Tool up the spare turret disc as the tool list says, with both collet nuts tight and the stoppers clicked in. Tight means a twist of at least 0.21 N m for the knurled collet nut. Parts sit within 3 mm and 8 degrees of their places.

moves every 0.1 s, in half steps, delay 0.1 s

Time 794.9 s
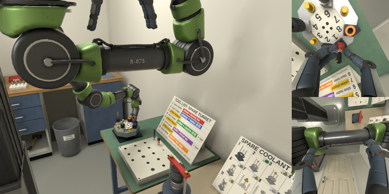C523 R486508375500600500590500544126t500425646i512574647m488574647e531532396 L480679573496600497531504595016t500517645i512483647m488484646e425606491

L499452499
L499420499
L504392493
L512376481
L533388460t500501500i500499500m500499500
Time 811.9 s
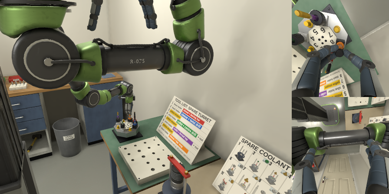C523 R486508375500600500590500544126t500425646i512574647m488574647e531532396 L469676583499600498523503597011t500515645i512487647m488485647e421606493

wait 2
Lt500494498i500505498m500506498
L497498497t500498499i500502499m500502499
Lt500501500i500499500m500499500
Lt500502500i500498500m500498500
Lt500503500i500497500m500497500
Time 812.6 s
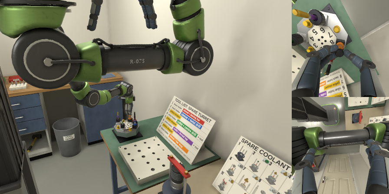C523 R486508375500600500590500544126t500425646i512574647m488574647e531532396 L469676582499600498523502597016t500517645i512485647m488483647e421606493

Lt500503500i500496500m500496500
Lt500503500i500497500m500497500
Li500497500
L500496497i500498500
L500486497
L497470494
L484450482
L468434467501500499500
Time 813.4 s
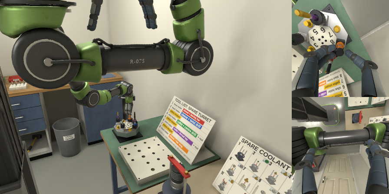C523 R486508375500600500590500544126t500425646i512574647m488574647e531532396 L469674582499600498523502597022t500520645i512481647m488480647e420607492

L446426446
L432422429
L419422417
L414426413500500500500t500505500i500495500m500496500
L416436414t500513500i500487500m500488500
